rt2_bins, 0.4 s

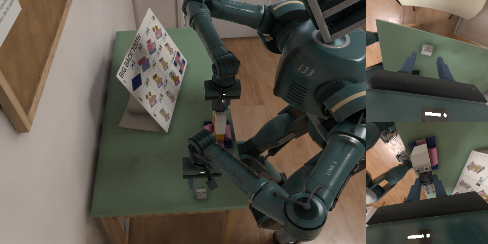R 323 -51 875, -3 -19 -98, 98 -19 1, 31. L 445 170 783, 0 0 -100, 99 -16 0, 51. Base. Camera 590 683 1694, -12 -64 -76, -97 22 -3

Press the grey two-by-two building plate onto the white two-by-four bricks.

0 129 128 133 128 128 128 210 128 128 103 130 128 128 136 128 128 128
